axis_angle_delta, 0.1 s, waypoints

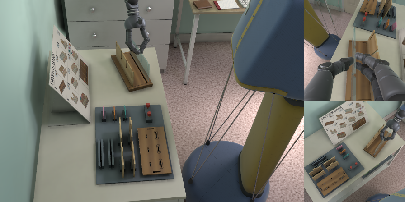R 611 -180 935, -24 55 -80, 89 45 5, 0, tips 0 -11 175, 15 9 177, -15 9 177. Camera 466 1281 2110, 3 -69 -73, -99 -10 6

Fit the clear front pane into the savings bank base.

position: 0.1 0.0 -0.5; rotation: 0.33 -0.74 -0.59 1.7; thumb: 0.0 2.8 -1.6; index: 0.0 -2.2 -1.1; middle: 0.0 -2.3 -1.2
